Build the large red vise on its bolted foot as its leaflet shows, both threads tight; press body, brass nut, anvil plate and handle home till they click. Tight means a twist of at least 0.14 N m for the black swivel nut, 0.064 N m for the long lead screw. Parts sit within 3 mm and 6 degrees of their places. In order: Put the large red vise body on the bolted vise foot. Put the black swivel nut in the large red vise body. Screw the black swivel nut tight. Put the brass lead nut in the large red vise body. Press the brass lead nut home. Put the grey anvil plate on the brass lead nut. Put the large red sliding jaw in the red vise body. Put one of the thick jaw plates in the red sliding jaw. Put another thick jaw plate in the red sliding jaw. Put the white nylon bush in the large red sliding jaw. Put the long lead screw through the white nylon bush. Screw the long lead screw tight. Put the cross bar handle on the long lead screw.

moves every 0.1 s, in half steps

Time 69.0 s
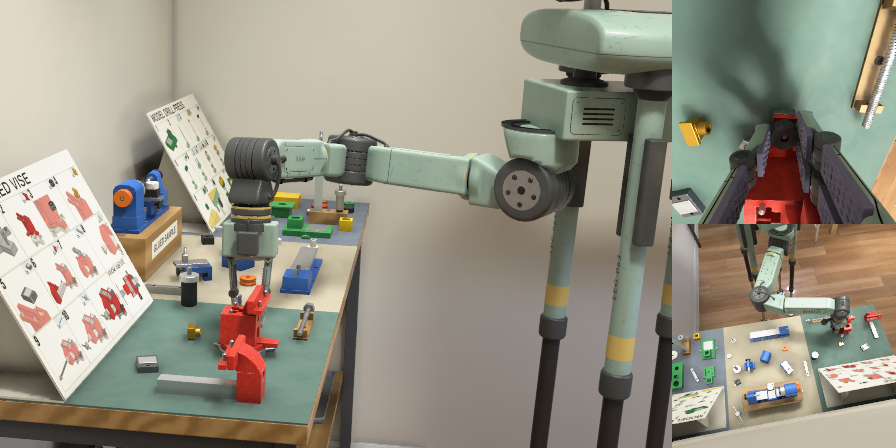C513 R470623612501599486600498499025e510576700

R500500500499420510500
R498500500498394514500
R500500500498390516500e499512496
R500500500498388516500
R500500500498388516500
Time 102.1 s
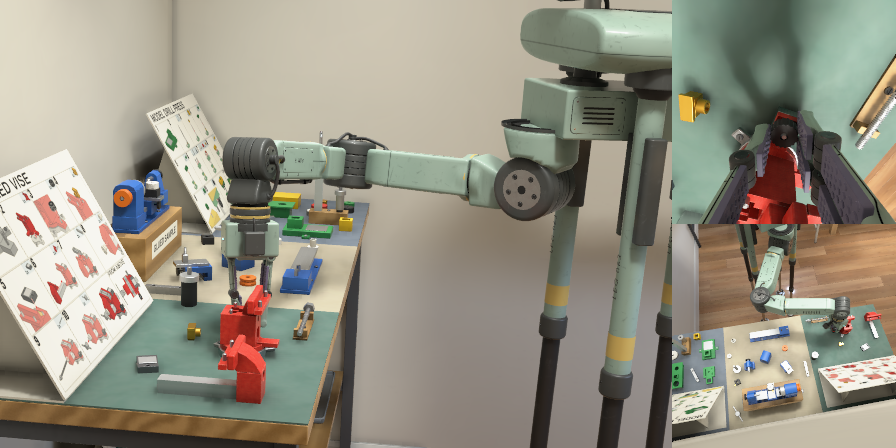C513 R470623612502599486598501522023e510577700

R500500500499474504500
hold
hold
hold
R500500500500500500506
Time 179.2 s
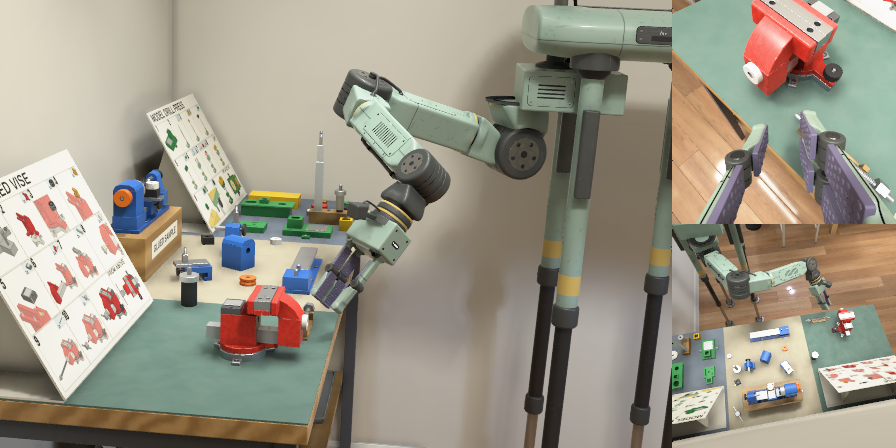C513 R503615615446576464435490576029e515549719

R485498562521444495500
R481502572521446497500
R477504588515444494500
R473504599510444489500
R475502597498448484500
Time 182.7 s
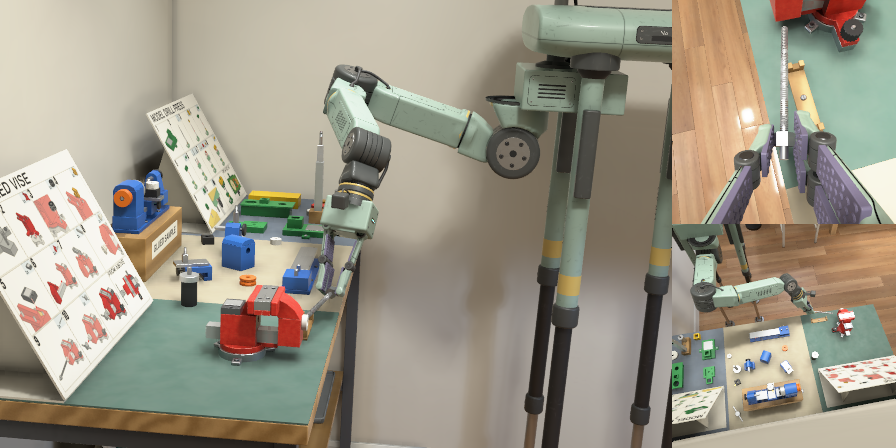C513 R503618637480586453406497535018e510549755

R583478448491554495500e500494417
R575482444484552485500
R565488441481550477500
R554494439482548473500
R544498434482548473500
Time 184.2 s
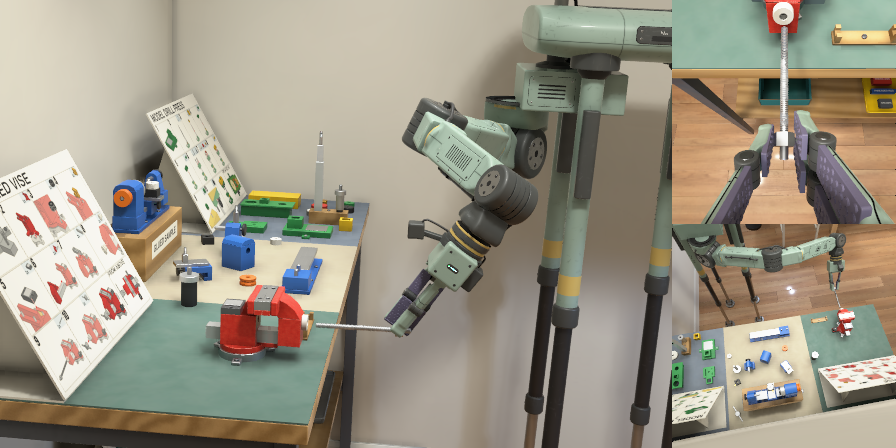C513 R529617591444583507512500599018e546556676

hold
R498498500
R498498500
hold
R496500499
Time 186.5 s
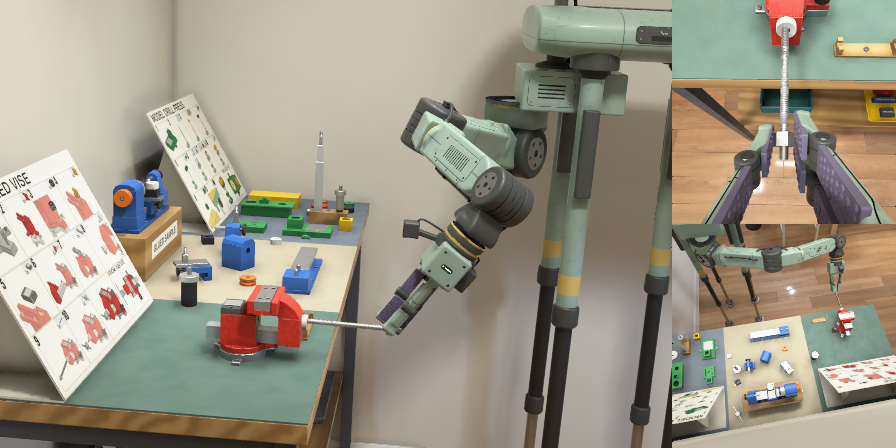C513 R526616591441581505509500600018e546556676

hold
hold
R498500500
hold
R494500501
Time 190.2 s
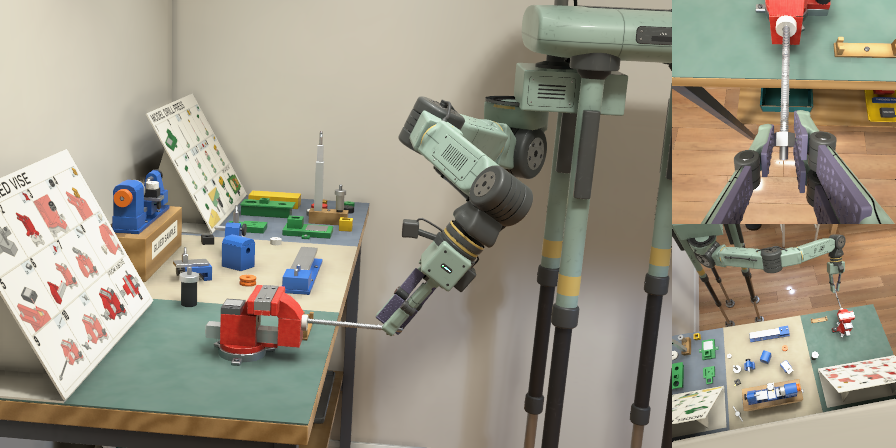C513 R526616592442581504508500600017e545556677

R494502501
R490500501
R488500500
R500500500
hold
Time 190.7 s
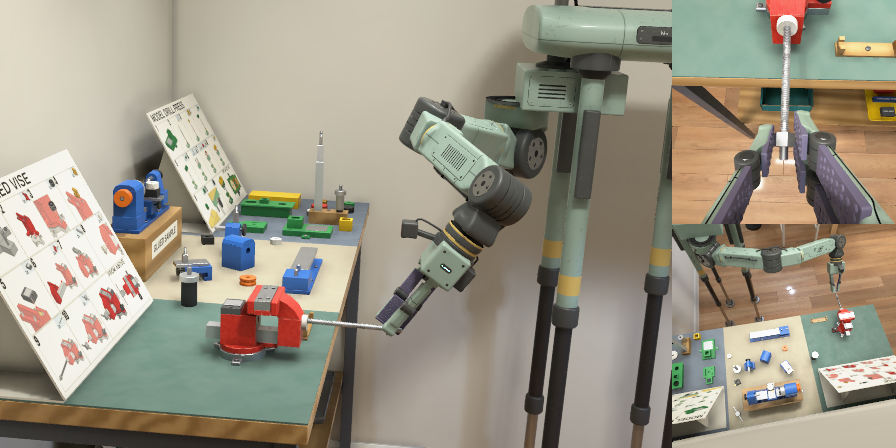C513 R526616591442582504508500600017e545556677

hold
hold
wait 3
R502500500500498500500
R506500499
hold
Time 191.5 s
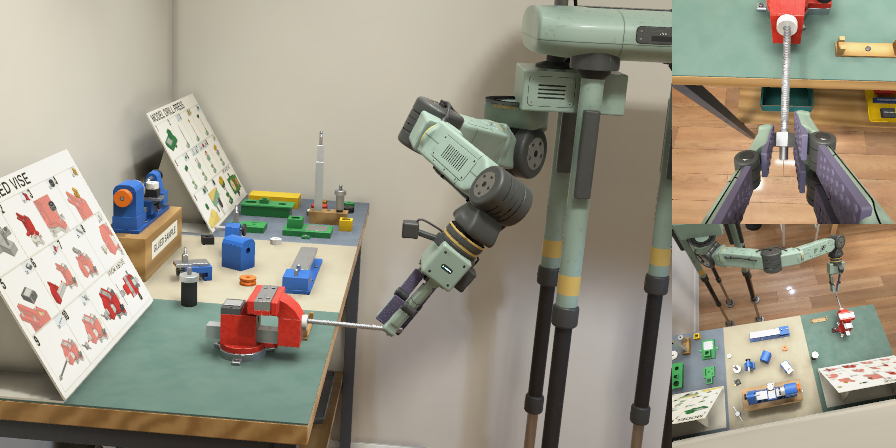C513 R526617592442581504507500600017e545556677

hold
R496500501
R494500501
R492500501
R494500501
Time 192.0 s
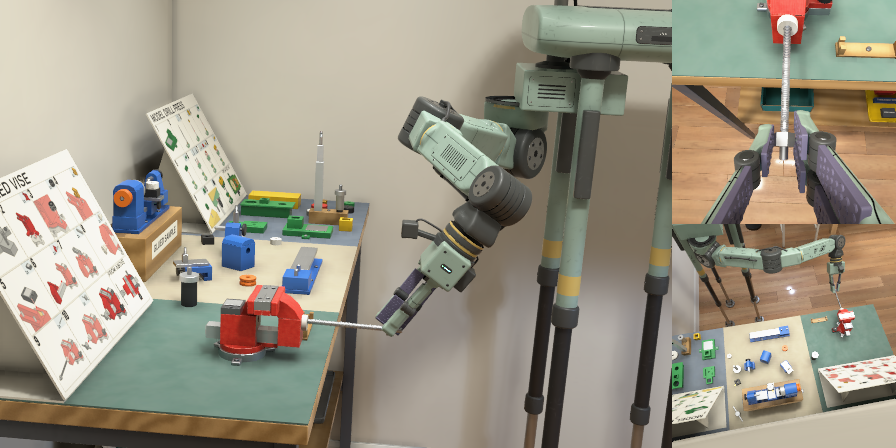C513 R526617591442582504507500600017e545556677

R490500501
R488500500
R500500500
hold
hold
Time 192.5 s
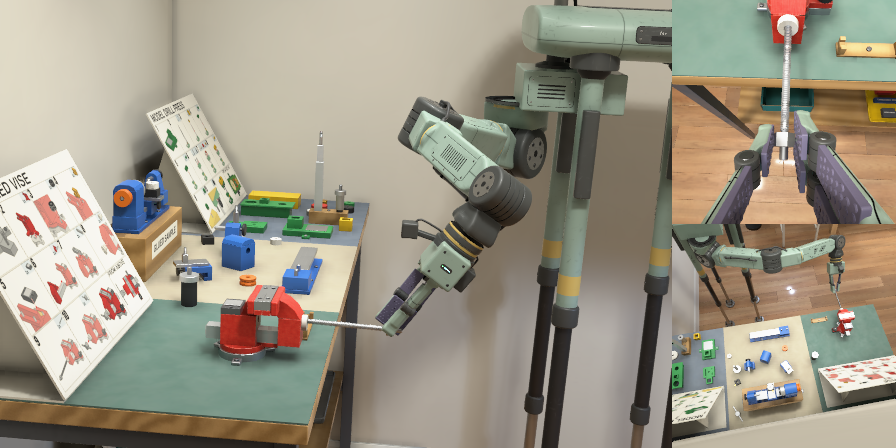C513 R526617591442582504507500600017e545556677

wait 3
R500500500500500500500
R500498500500500498500
R502498500499500496500
R502500500
hold
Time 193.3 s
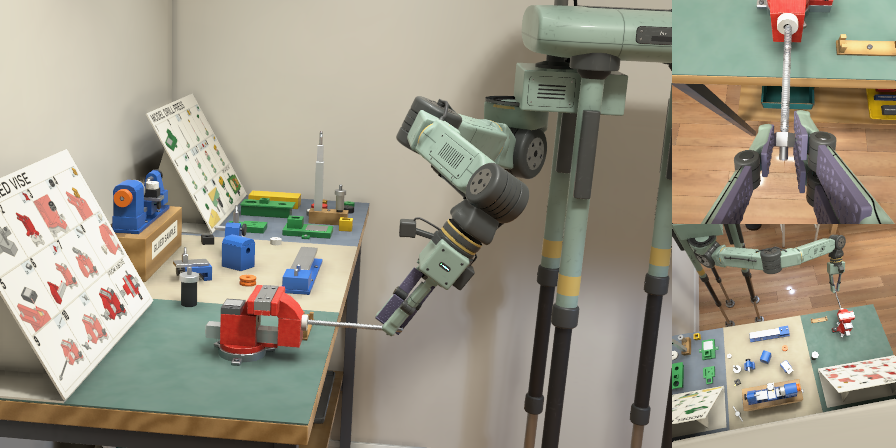C513 R526616592444583503507501600017e544556678

R498500500
R494500499
R492500501
R492500501
R492498501
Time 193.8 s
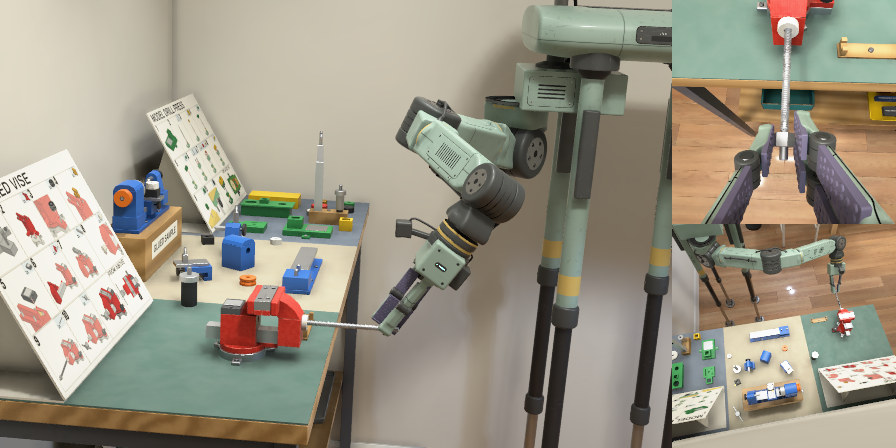C513 R524616591444583503507501600017e544556678

R492498501
R492500501
R492500501
hold
hold
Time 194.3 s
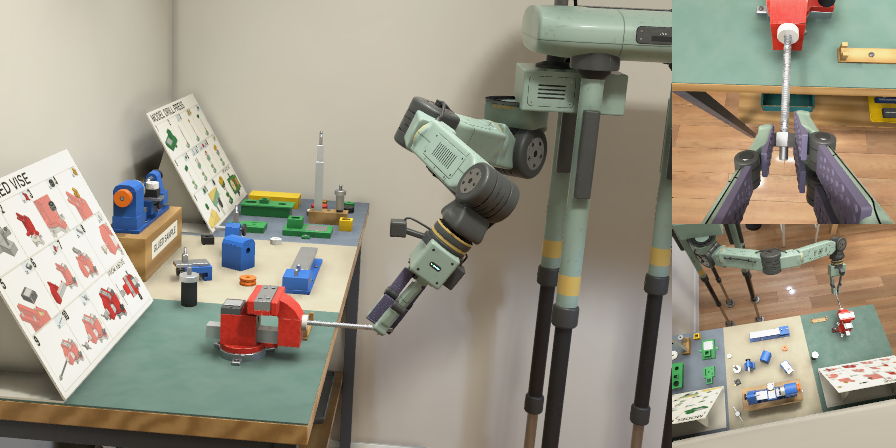C513 R523616592444583503507501600017e543556678

hold
hold
R486500502
R467498503
R455500505
R451500505
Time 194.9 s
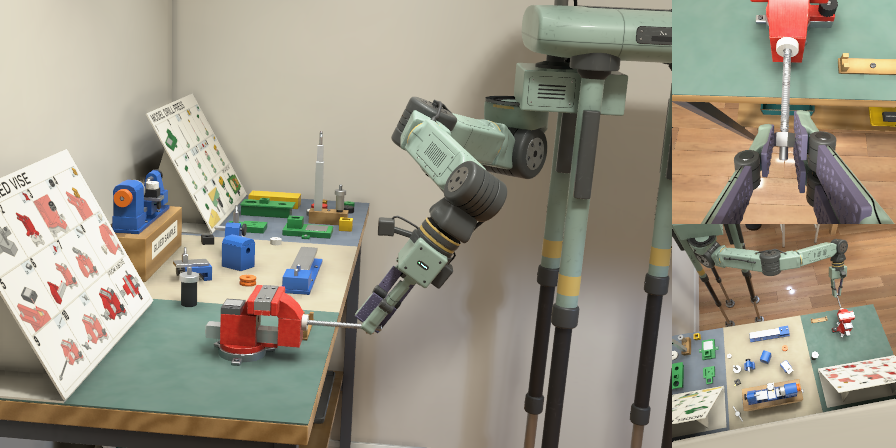C513 R517616592444583503507501600017e542556680

R453500505
R459498504
R473498504
hold
R500500500
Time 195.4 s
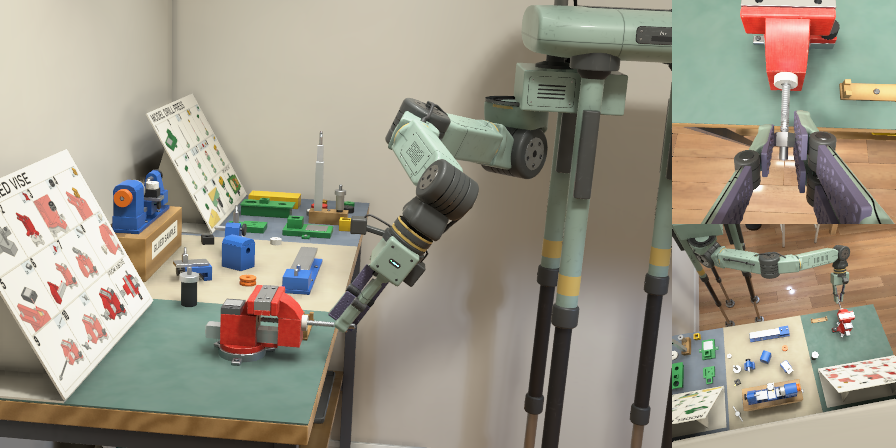C513 R508616593444583503507501600017e539557681

hold
hold
hold
R498498500
R494498501
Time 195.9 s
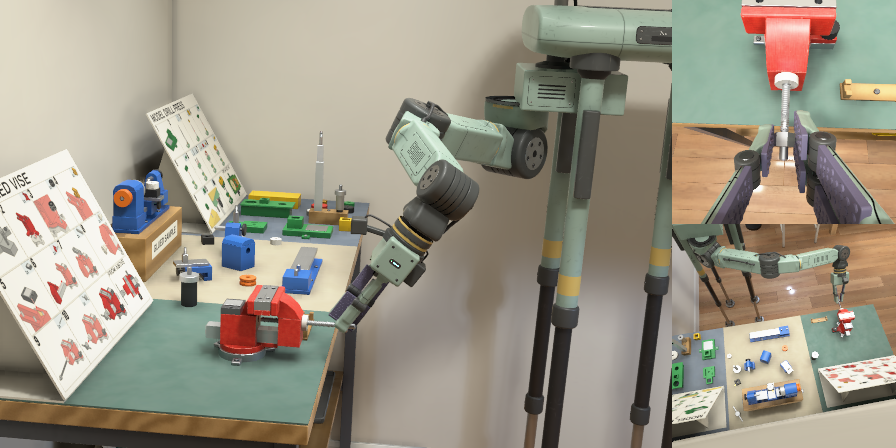C513 R508616593444583503507501600017e540557681

R490500501
R488500502
R488500502
R488500502
R490500501
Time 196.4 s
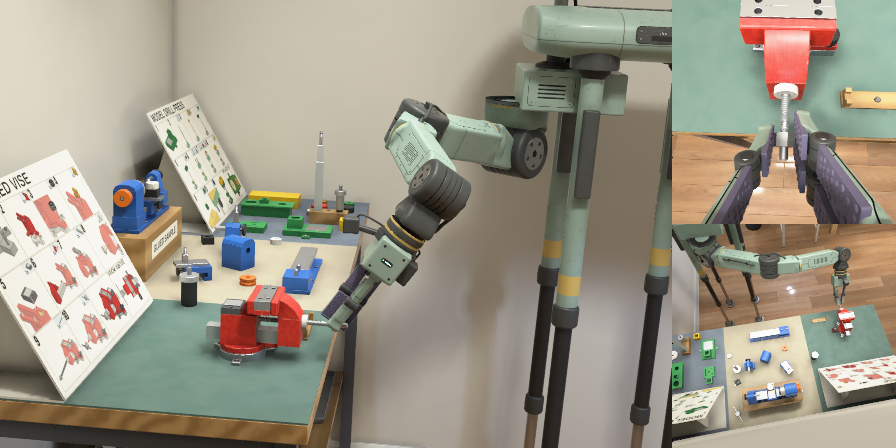C513 R505616594444583503507501600017e539558682

R490500501
R490500501
R488500502
R488500502
R490500501
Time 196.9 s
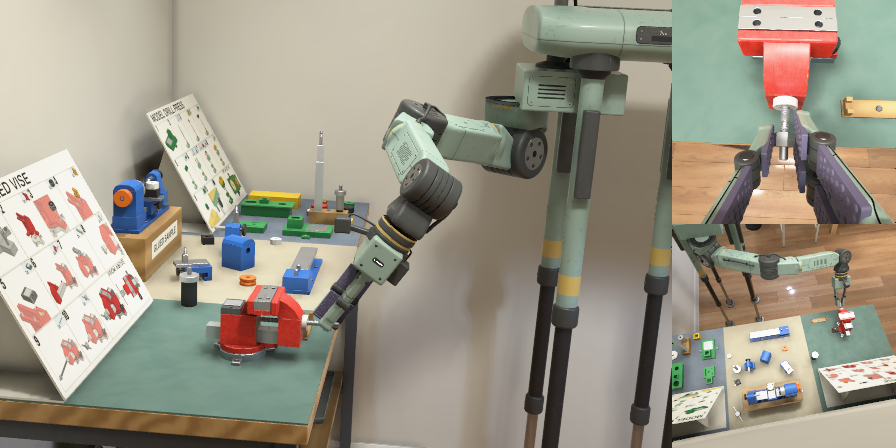C513 R502616594444583503507501600017e538558682

R490500501
hold
R500500498
hold
hold
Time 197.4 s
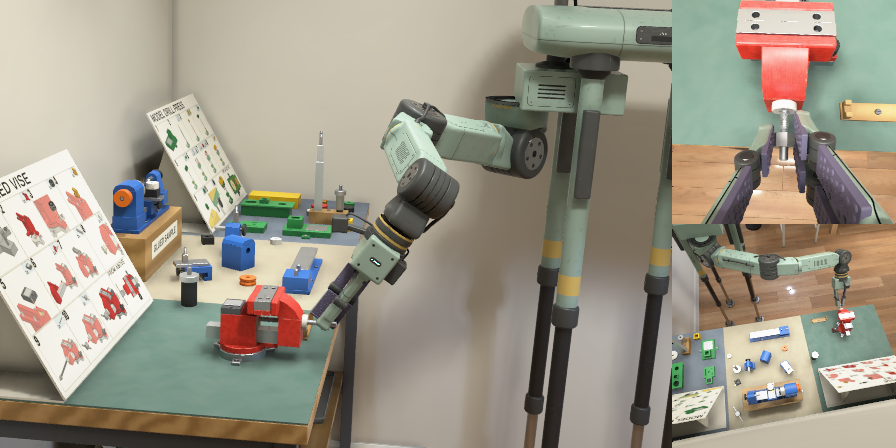C513 R501616594444583504507500600017e538558682

hold
hold
hold
R500500500500500500500
hold
hold
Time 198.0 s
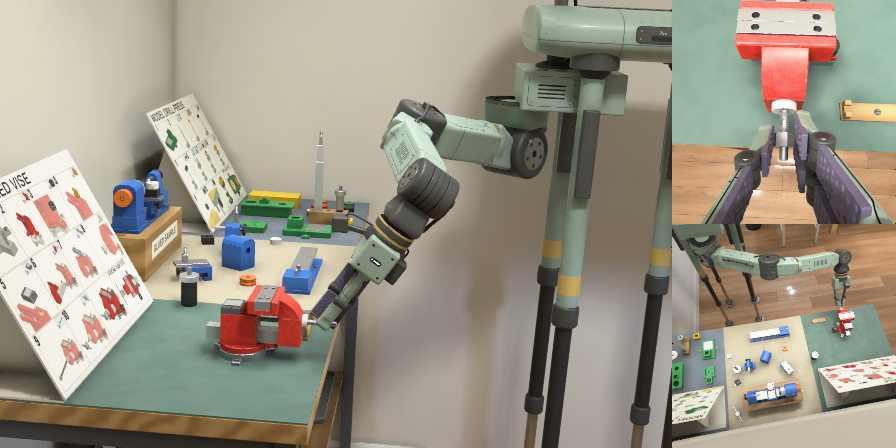C513 R501616594444583504507500600017e538558682

hold
R500500500
hold
hold
hold
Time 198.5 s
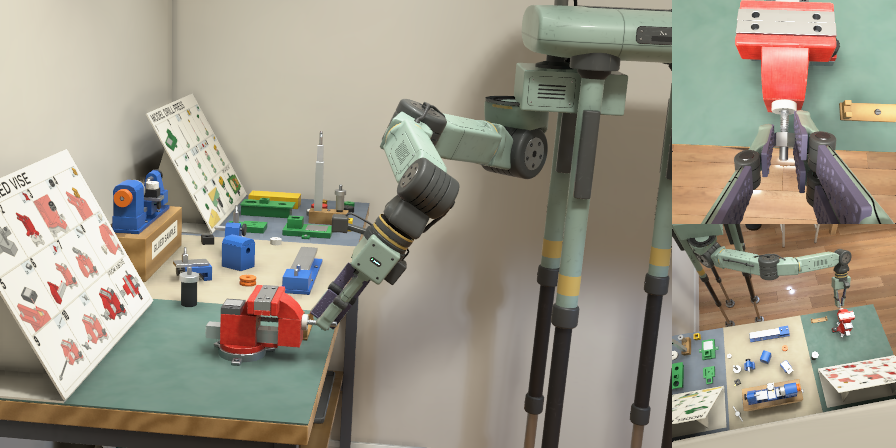C513 R501616594444583503507500600017e538558682

R500500500500500500512
hold
hold
hold
R500500500500500502500
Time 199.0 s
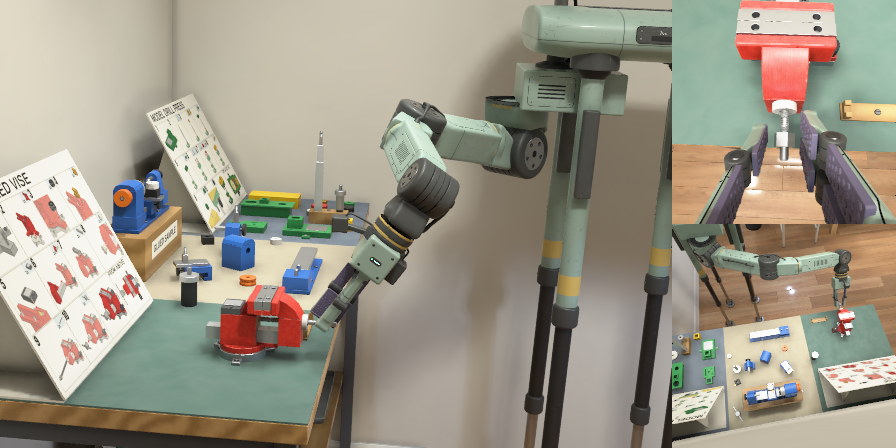C513 R501616594444583503507500600029e538558682

R500502498502500514500
R503504496502502527500
R505506497504502539500
R504504499505502547500
R504506501505502549500
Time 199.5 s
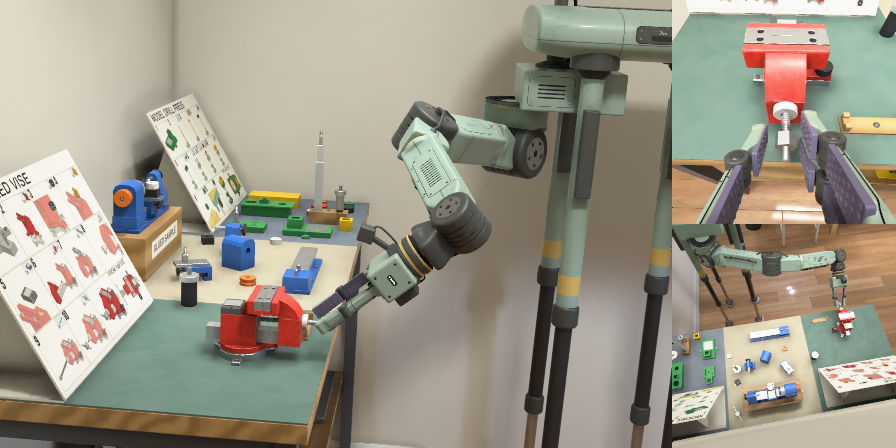C513 R502617594421561506508500600029e542559678

R504506501504502551500
R504506501504502551500
R506506499505500549500
R506506501505500549500
R506506501505502549500
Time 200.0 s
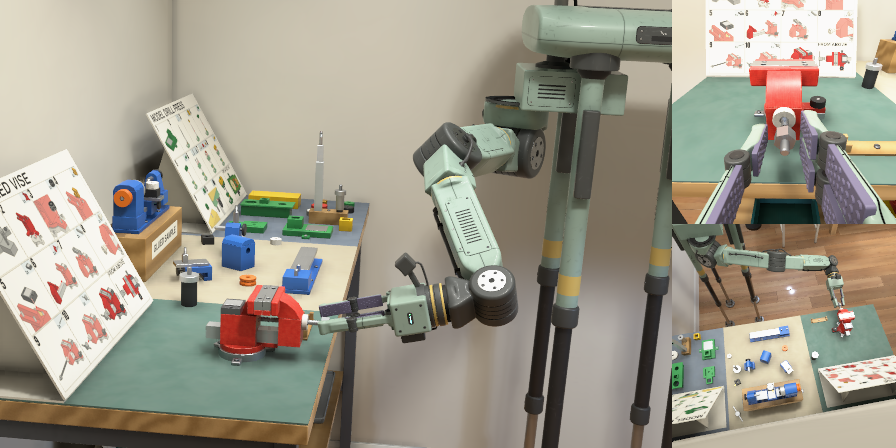C513 R503619594402519509509500600029e552567671

R506504499504502541500
R506502499503502531500
R502500500502500516500
R500502500501500506500
R498500502
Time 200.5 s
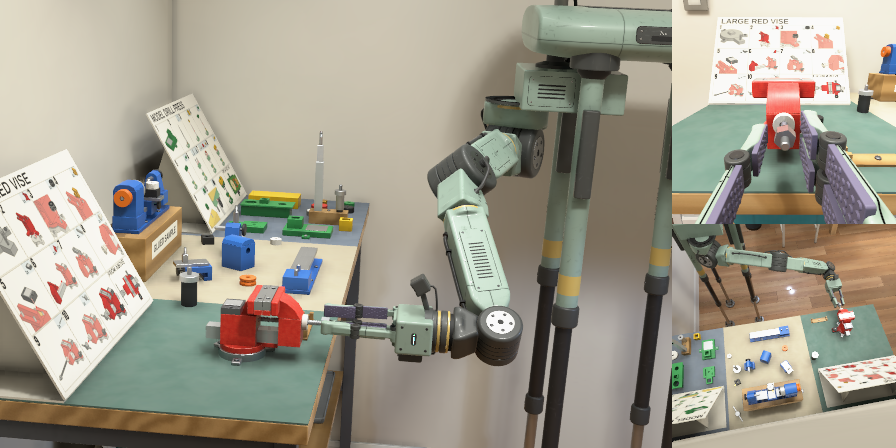C513 R504619594401499510510500599029e559576667

hold
R500500500492500501485
R500500500463500503500
R500500500434500506500
R500500500422500509500
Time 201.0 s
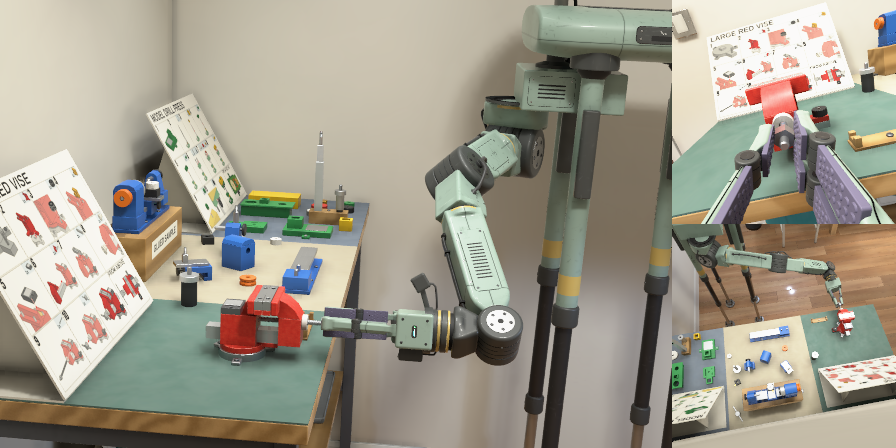C513 R504619594401500510510533594017e558577667

R500500500436500507508
R500500500504500501500
R500500500570500492500
R500500498601500489500
R500500498607500488500
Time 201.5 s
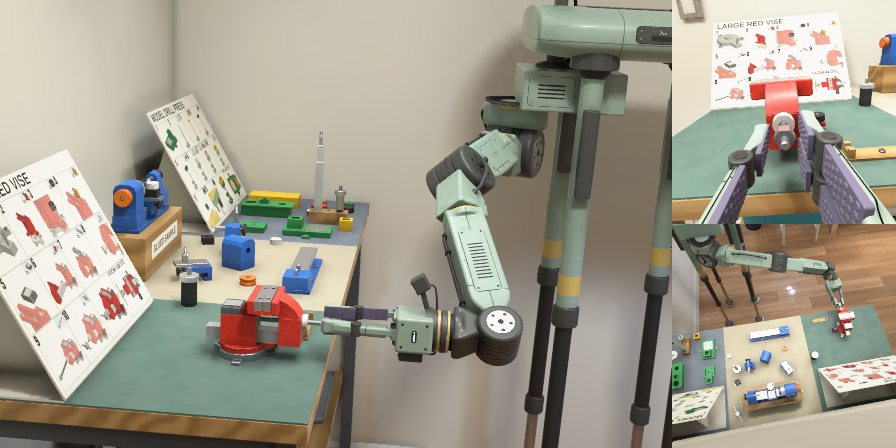C513 R504619594401500510510498599025e558576667

R500500500607500488500e501494496
R500500500605500487500
R500500500607500488500e498500500
R500500500605500489500
R500500502607500488500e494502501
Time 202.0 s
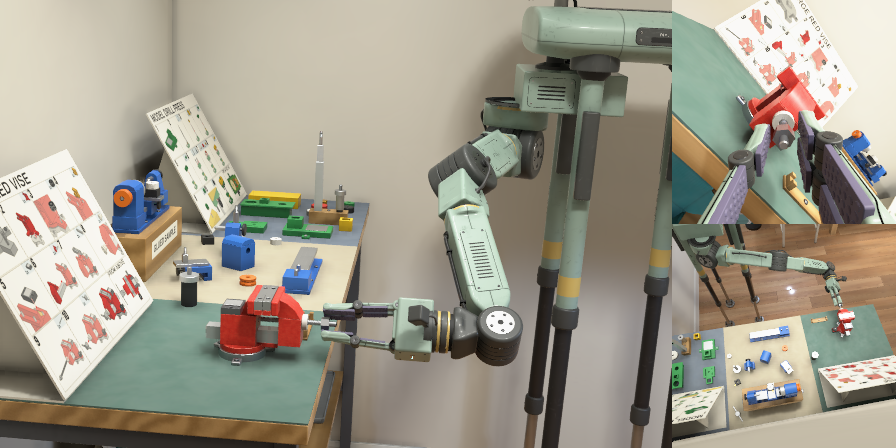C513 R504620594401500510506416554025e559576667

R500498500605500487500
R500500500607500488500e498502500
R500500500607500490500
R498502500607500490500e498500500
R500500500605500487500e498504502
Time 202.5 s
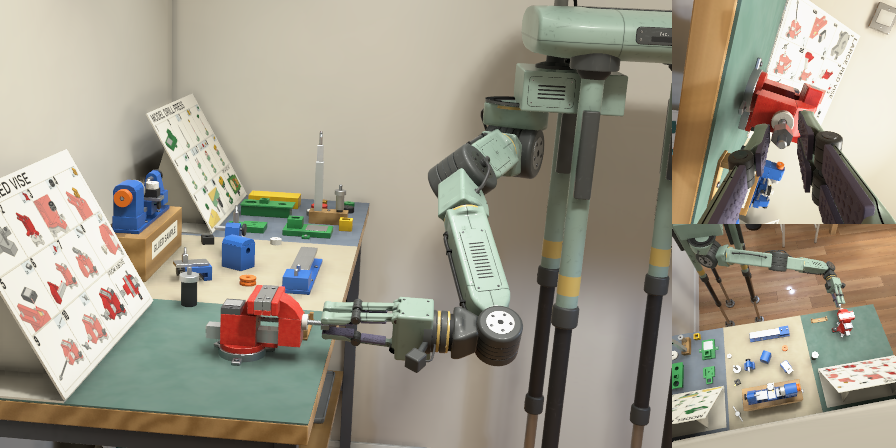C513 R504619594401500510496409459025e559576667

R500500500607500488500
R500502500605500487500e500500498
R500500500605500489500
R500500500605500489500e500500500
R500496498605500489500
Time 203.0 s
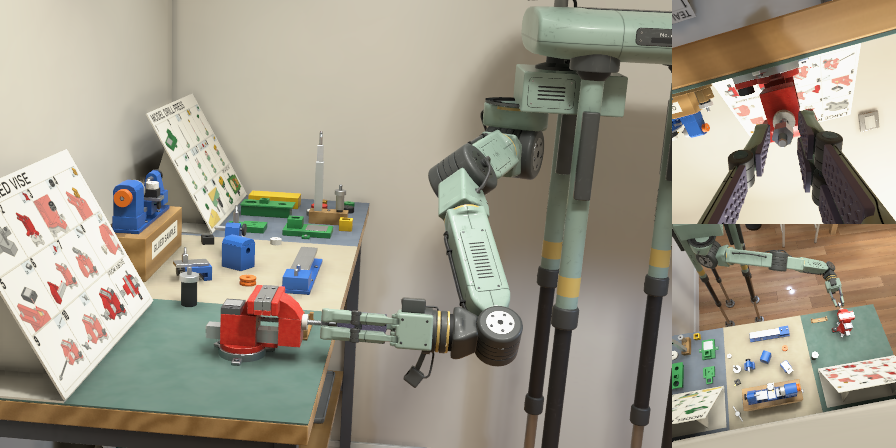C513 R504619594401500510490483402025e559576667

R500500500605502487500e498502500
R500500500607500488500
R500500502607500488500
R502498500605500489500
R502500498605500489500
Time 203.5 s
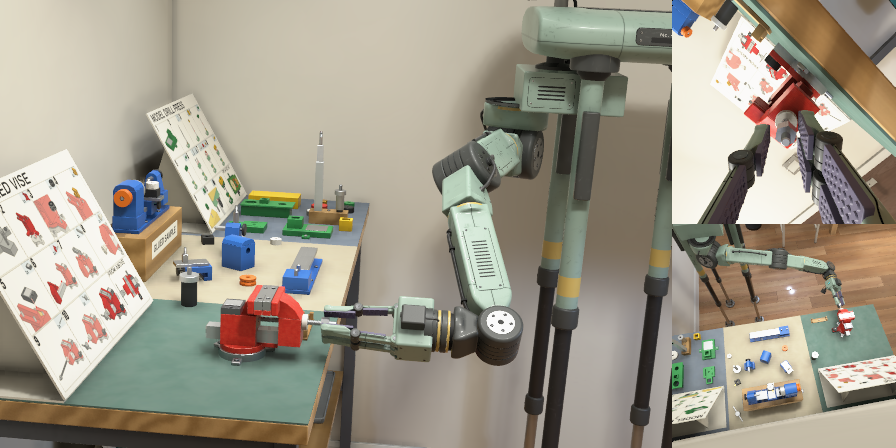C513 R504619594401499510493573433025e561574666

R500502500603500489500
R500500500605500487500
R500498500607500488500
R500500500597500490500
R500502500557500494500e474522510
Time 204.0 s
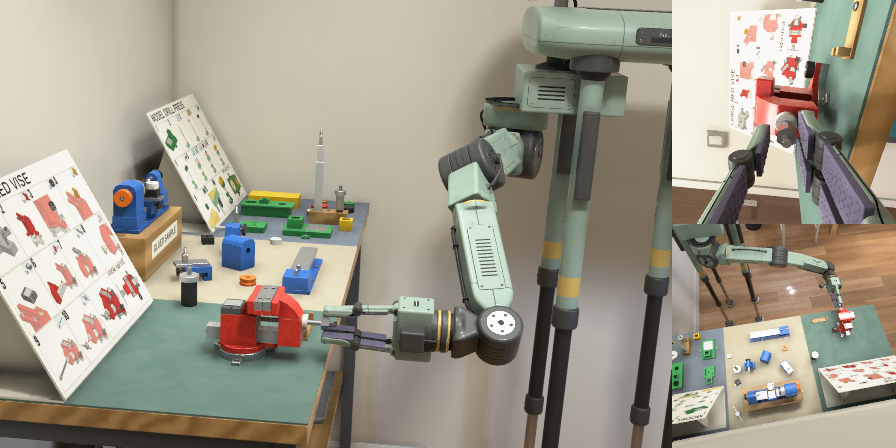C513 R504619594400499509501599517025e563572665

R500502500521500497500
R496500501
hold
R500500500490500502489
R500500500450500507500
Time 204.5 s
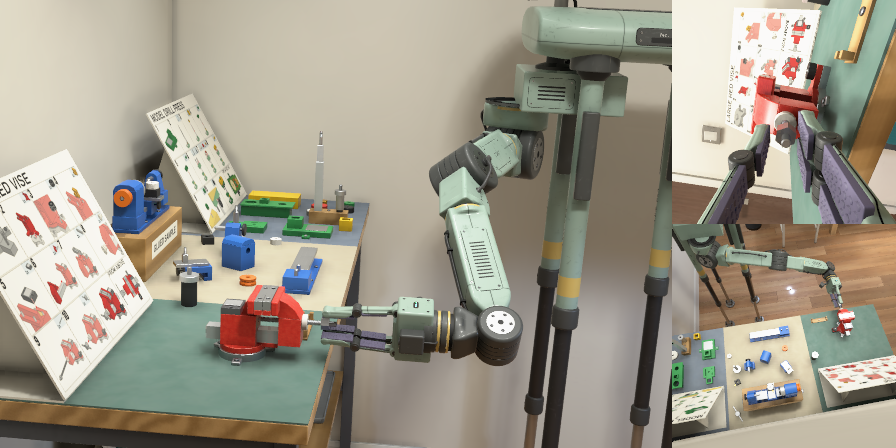C513 R504619594400499510501599513023e559575666

R500500500414500509500
R500500500399500511500
R500498500395500511500
R500498500395500511500
R500498500393500512500
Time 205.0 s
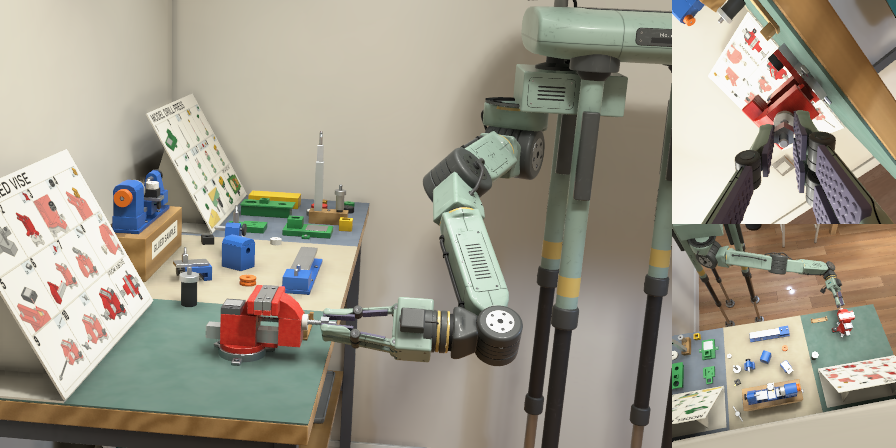C513 R504620594401500510493569428017e557578668

R500498500395500513500
R500498500393500512500
R500500500397500513500
R500500500395500513500
R500498500395500513500
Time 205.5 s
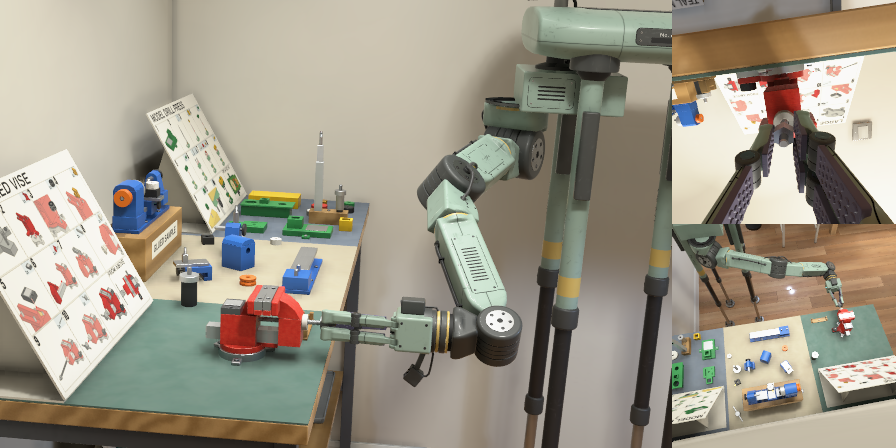C513 R504619594401500511490477403017e555581669

R500500500395500513500e502500500
R500500500393500512500
R500498500393500512500e502496498
R500500500395500513500
R500498500393500512500e500494502
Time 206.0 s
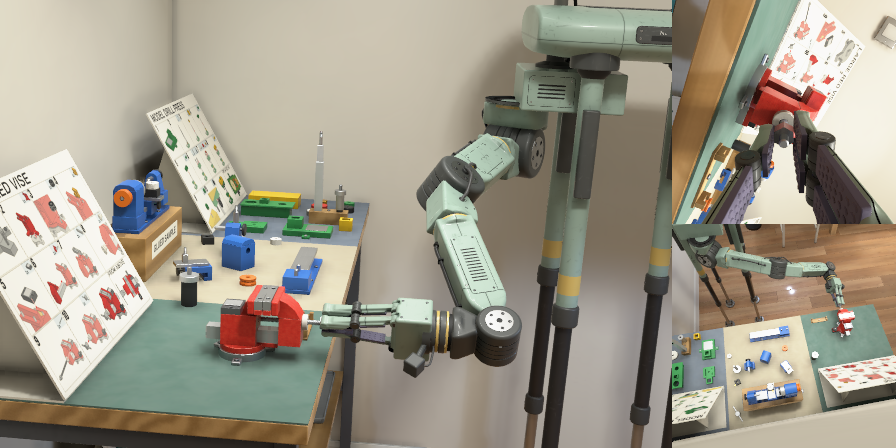C513 R504620594401500511496406466017e554582669

R500498500395498513500
R500498498395498513500e500494500
R500498498393500512500
R500498500393500512500e500496502
R500498500395500513500
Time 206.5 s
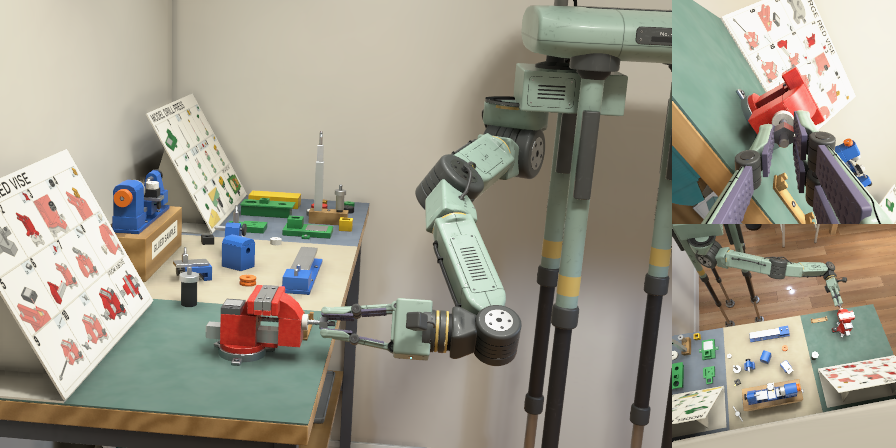C513 R503620594401500510506419558017e554581669

R500498500393500512500e500496502
R500498500393500512500
R500498498393500512500e505498497
R500498500395500513500
R500498500393500512500e503498496
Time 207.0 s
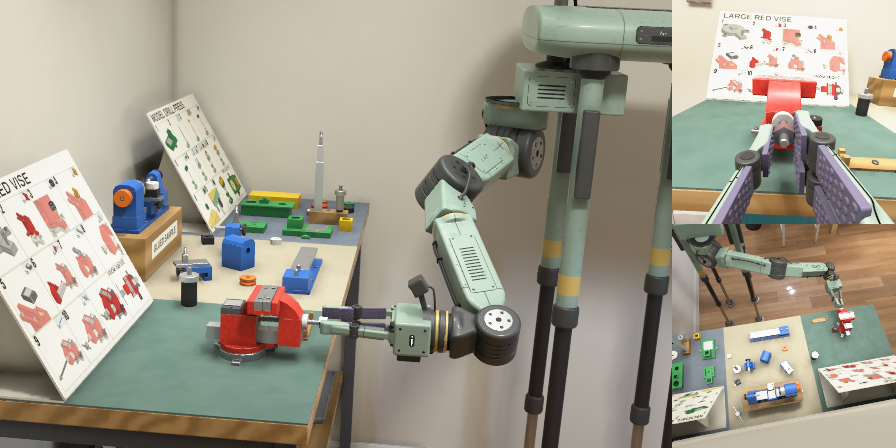C513 R503620594400500510510505599017e554581669

R500498500395500513500
R500498500416500510508
R500498500490500502500
R500500500566500494500
R500500500601500489500
